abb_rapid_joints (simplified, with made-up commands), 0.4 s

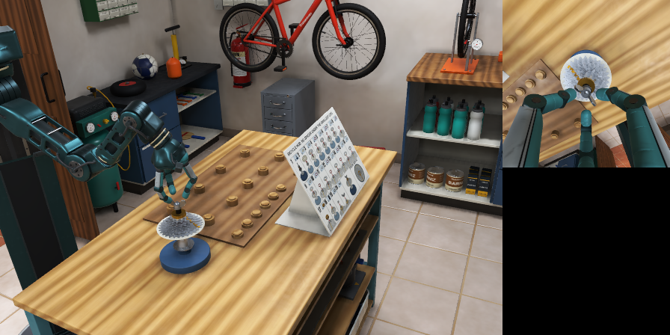R joints -33 52 83 12 -97 167, 540 331 222, 0 0 -100, -61 -79 0, 36, tips 0 -27 153, 23 13 153, -22 13 153. Torso joints 679. Base. Camera 1623 -67 849, -77 46 -45, 54 84 -7
MoveAbsJ [-33.3,52.1,83.2,12.3,-96.8,166.8], v10, fine, tool0;
g_MoveTo 36.3;
Set_thumb [0.0,-26.8,152.5];
Set_index [23.1,13.3,152.8];
Set_middle [-22.5,13.0,152.5];
Set_torso [678.9];
Set_base [0.0,0.0,0.0];

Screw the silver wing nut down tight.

MoveAbsJ [-30.3,55.0,76.4,29.5,-101.0,144.9], v200, fine, tool0;
g_MoveTo 37.0;
Set_thumb [0.0,-26.5,152.3];
Set_index [23.8,13.8,152.9];
Set_middle [-22.2,12.4,152.0];
